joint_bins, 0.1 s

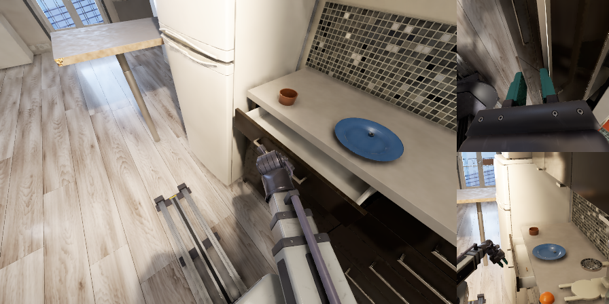R joints -62 33 33 -30 -75 156, 371 410 800, 54 0 -84, 84 0 54, 27. Torso joints 484. Base. Camera -1 233 1361, 37 53 -76, 82 -57 0

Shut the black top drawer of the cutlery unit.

135 132 132 130 131 122 73 128 128 128 128
